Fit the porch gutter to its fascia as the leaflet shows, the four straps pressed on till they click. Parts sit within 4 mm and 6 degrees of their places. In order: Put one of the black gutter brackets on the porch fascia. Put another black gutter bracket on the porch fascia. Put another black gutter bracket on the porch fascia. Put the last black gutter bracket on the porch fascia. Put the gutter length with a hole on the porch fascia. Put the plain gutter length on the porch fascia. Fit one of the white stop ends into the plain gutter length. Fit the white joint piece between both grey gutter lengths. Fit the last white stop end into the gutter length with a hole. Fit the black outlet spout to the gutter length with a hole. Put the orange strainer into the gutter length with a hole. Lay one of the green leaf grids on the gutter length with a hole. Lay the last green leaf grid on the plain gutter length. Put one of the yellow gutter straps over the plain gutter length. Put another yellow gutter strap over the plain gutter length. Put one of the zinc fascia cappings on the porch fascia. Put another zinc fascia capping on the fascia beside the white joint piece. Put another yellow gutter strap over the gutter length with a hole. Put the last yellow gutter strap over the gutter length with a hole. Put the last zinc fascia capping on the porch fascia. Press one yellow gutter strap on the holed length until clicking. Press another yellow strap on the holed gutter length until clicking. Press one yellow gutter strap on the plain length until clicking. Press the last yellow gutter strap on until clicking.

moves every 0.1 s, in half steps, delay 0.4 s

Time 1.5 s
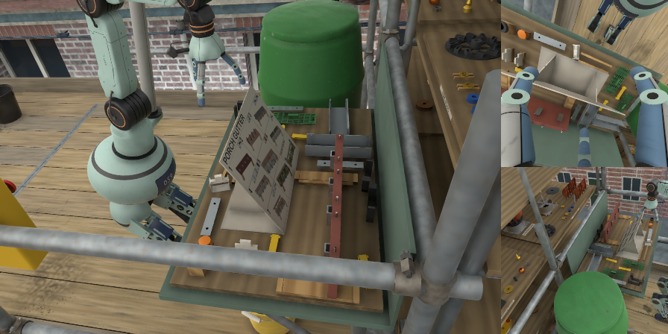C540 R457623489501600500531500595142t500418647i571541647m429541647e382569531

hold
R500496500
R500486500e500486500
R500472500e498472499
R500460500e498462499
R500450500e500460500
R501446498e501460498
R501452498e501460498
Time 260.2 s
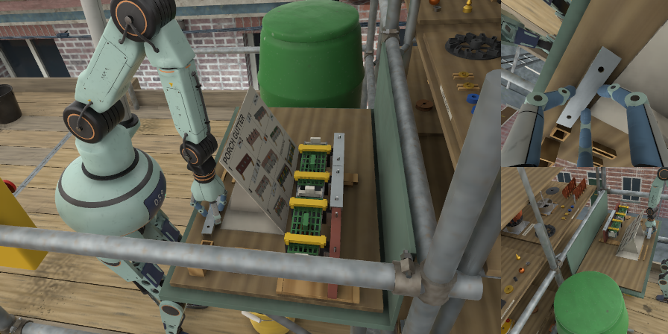C540 R448702443498600501599502486040t500476647i525517647m475517647e432553450

R501382498
R507382495
R513384490
R524386478
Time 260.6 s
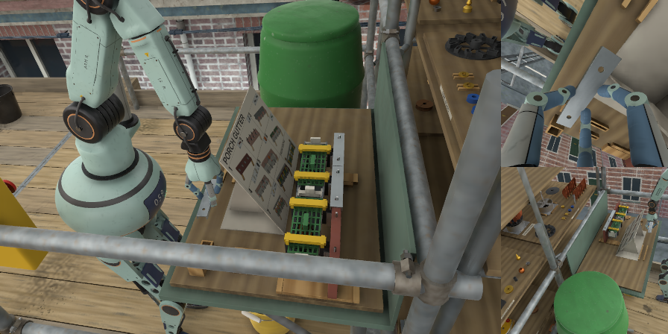C540 R448679443498600501599502486040t500476647i525517647m475517647e408539458

R535392467500502500500
R547400456
R557406451502502501500
R568420444
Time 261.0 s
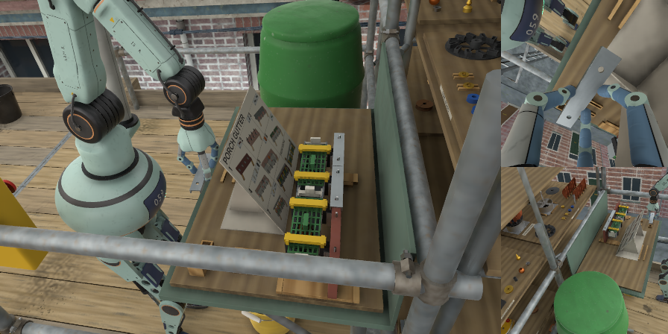C540 R449654442498600501599502486040t500476647i525517647m475517647e389533465

R578438438
R589470434500502500500
R595504434
R598532436
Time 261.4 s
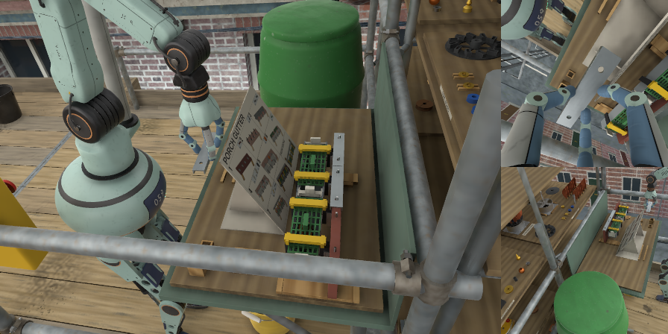C540 R459632433498600501599502484040t500476647i525517647m475517647e390534464

R596550442498500499500
R594558443
R593560445498502499500
R593560445
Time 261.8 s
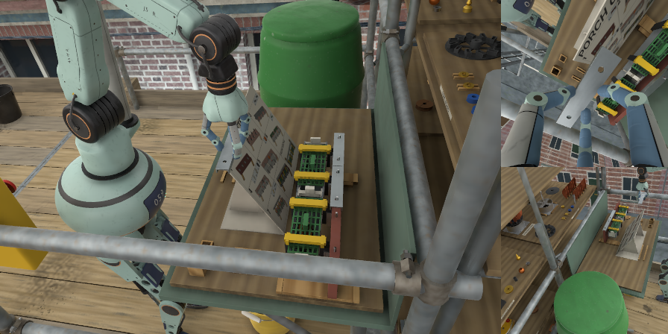C540 R478627419498600501599503483040t500476647i525517647m475517647e409539454

R593562445
R593564445
R590562445
R582560452
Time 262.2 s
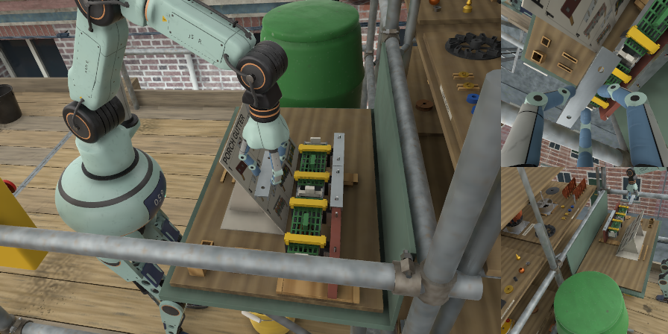C540 R497639407497600501598503482040t500476647i525517647m475517647e429552443

R566554462500502497500
R541546477
R519534490
R505518497
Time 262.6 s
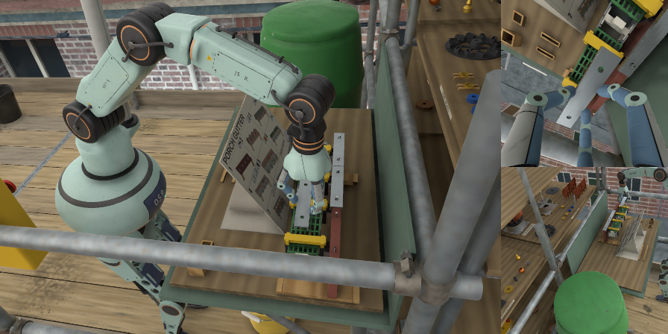C540 R517651395497600501598503482040t500476647i525517647m475517647e446573433

hold
hold
hold
R508500499
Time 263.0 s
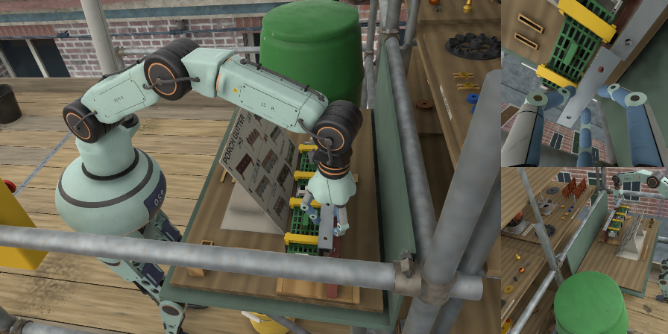C540 R524659390498600501598502481040t500476647i525517647m475517647e451582430

R520500498
R536502494500500497500
R546500492500500494500
R538500492
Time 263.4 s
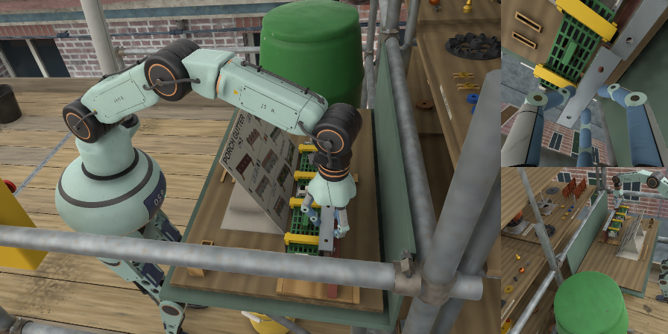C540 R524659390498600501598502481040t500476647i525517647m475517647e451583430

R525500495500500497500
hold
R503500500
hold
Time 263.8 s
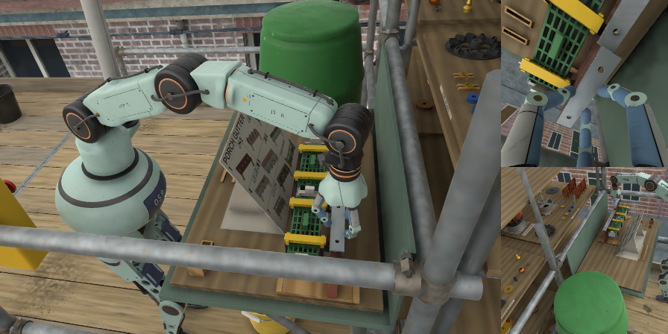C540 R532659389500600501598500481040t500476647i525517647m475517647e456594428

hold
R492500501
R480500502500502500500
R473504504
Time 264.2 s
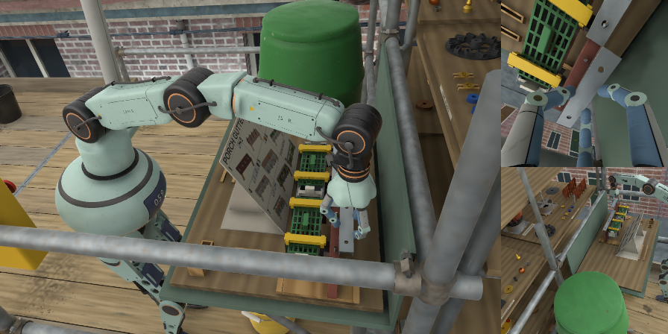C540 R535659389501600501598499481040t500476647i525517647m475517647e457597428

R473512504
R483516501
R492516501
R499514502
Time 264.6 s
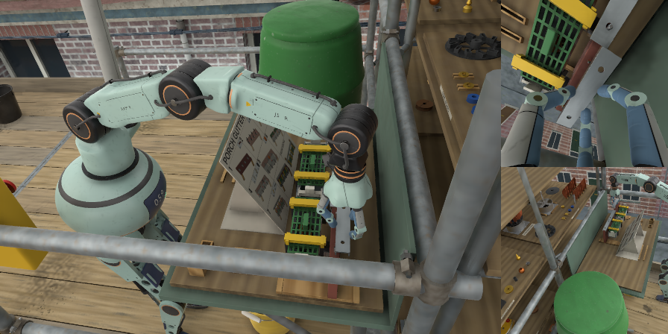C540 R531660389501600501598499481040t500476647i525517647m475517647e454590429

R500510500
R500506500
hold
hold
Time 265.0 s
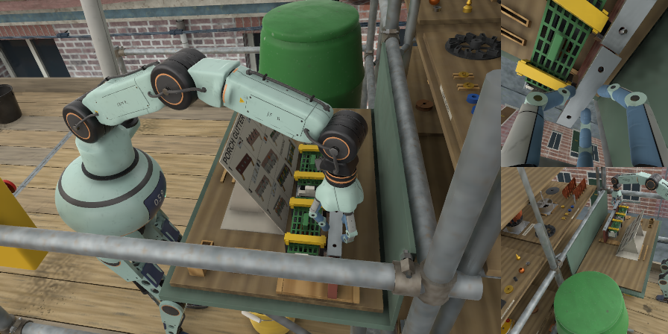C540 R529663389501600501598499481040t500476647i525517647m475517647e453587429

R500506500
R500510500
R500512500
R500510500
R500506500
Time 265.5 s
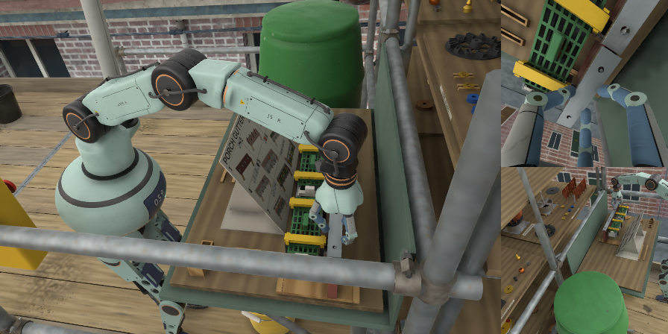C540 R529664389501600501598499481040t500476647i525517647m475517647e453587429

hold
hold
R500502500t500508497i498495499m502495499
Rt500499500i499500500m500499500
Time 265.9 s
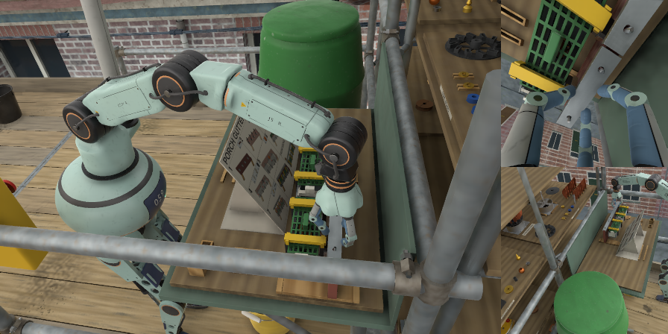C540 R529667389501600501598499481040t500476647i525517647m475517647e453588429

Rt500498500i502501500m498501500
Rt500496500i504502500m496502500
Rt500489500i508503500m492503500
Rt500490499i508502500m491502500
Rt500494499i504500500m496500500
Ri499497500m502497500
R500494500t500501500
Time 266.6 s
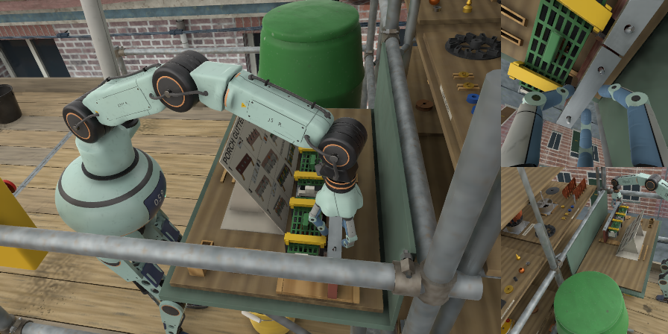C540 R529667389501600501598499481046t500473647i527519647m473519647e453588429

R500486500
R500478500
R500476500
R500482500
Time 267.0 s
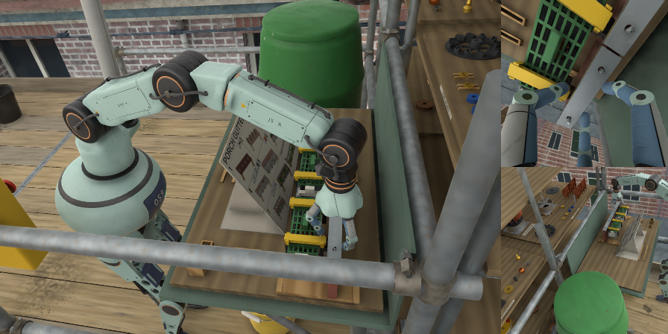C540 R529667389501600501598499481057t500465647i532519647m468519647e453588429

R500492500
hold
hold
R497500500500492500500t500505500i495497500m505497500
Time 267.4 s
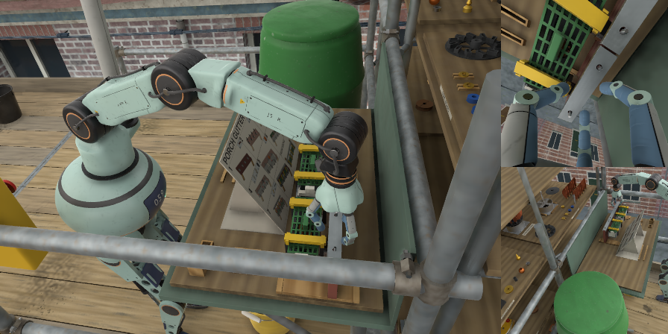C540 R529662389501600501598499481053t500465647i530517647m470517647e453587429

R494498500500482500500
R488496498500468500500t500506500i495497500m505497500
R483496499500454500500t500505500i495497500m505497500
R479496500500442500500t500505500i495497500m505497500
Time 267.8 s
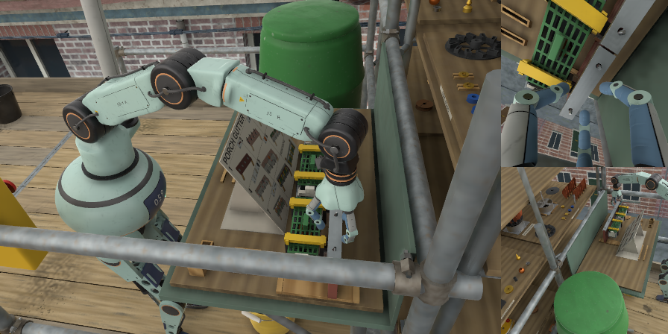C540 R529662389501600501598499481053t500465647i530517647m470517647e453586429

R477496499500434500500t500505500i495497500m505497500
R476498498500432500500t500505500i495497500m505497500
R476498498500430500500t500505500i495497500m505497500
R476500498500430500500t500505500i495497500m505497500
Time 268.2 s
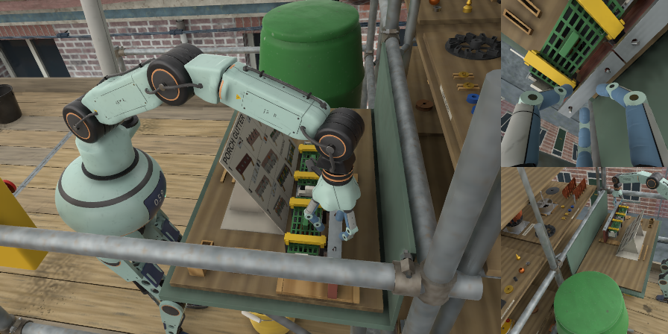C540 R526661389501600501600499509039t500473647i524514647m477514647e450582430

R476502498500430500500t500505500i495497500m505497500
R476506498500430500500t500505500i494497500m505497500
R474506499500430500500t500505500i494497500m505497500
R474506499500430500500t500505500i494497500m505497500
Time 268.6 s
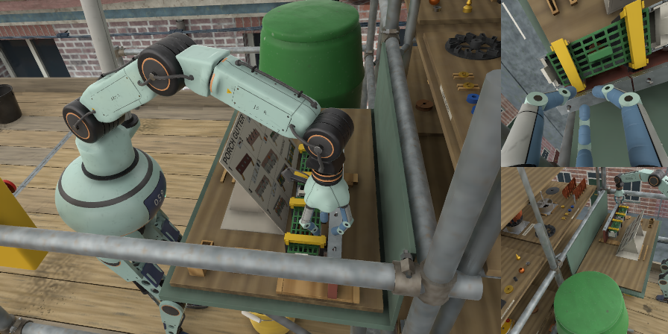C540 R521661389501600501582499557026t500479647i518510647m482511647e447577430

R476508498500432500500t500505500i495497499m505497499
R478510498500438500500t500502499i497498498m503498498
R481510497500446500500t500506497i492495495m508495495
R487506500500460500500t500503499i496498498m504498498
